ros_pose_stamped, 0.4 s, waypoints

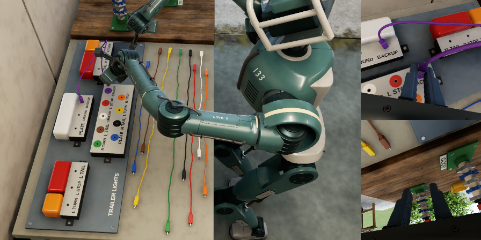R 507 -371 152, 0 -71 -71, 99 -9 9, 30. L 626 -107 137, 51 -30 -80, -51 -86 -1, 12. Base. Camera 314 802 1214, 2 -56 -83, -100 -5 0
right_pose: {position: {x: 0.5071, y: -0.3708, z: 0.1516}, orientation: {x: 0.693, y: 0.611, z: -0.252, w: 0.287}}
right_gripper: {position: 0.0296}
left_pose: {position: {x: 0.6260, y: -0.1074, z: 0.1375}, orientation: {x: 0.916, y: -0.250, z: 0.302, w: 0.079}}
left_gripper: {position: 0.0117}
base: {forward: 0.0000, left: 0.0000, turn_left: 0.000}

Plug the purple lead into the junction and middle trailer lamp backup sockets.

right_pose: {position: {x: 0.4975, y: -0.3866, z: 0.1135}, orientation: {x: 0.643, y: 0.631, z: -0.304, w: 0.311}}
left_pose: {position: {x: 0.6284, y: -0.1142, z: 0.0920}, orientation: {x: 0.915, y: -0.249, z: 0.307, w: 0.082}}
left_gripper: {position: 0.0000}
